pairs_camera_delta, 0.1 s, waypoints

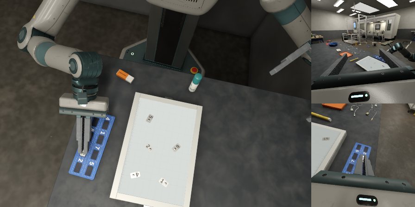R -217 136 791, -12 93 35, -99 -10 -6, 5. L 331 -25 620, -81 54 -22, -57 -81 13, 128. Camera 826, 9 -37 -92

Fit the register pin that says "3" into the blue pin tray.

R: position x=+0 y=+0 z=-1 rotation rx=+0.2 ry=+0.0 rz=-0.9 grip=+10 | L: position x=-1 y=+0 z=+0 rotation rx=-0.1 ry=+0.0 rz=+0.0
